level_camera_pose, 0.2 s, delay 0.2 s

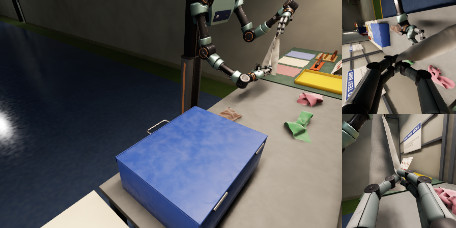R 656 454 1303, 84 -22 49, 51 0 -86, 0, tips 0 -6 146, 12 3 147, -12 5 148. L 706 242 1375, -44 58 -68, 44 80 40, 0, tips 0 -1 143, 12 -5 148, -12 1 145. Base. Camera 1458, 0 54 84, 100 0 0
R664614576584478549551500414000t500500500i500500500m500500500 L676560594456558432544580540000t500500500i500500500m500500500 B500500500

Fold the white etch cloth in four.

Rt500532478i500476485m500472483 Lt500476483i500526484m500520487
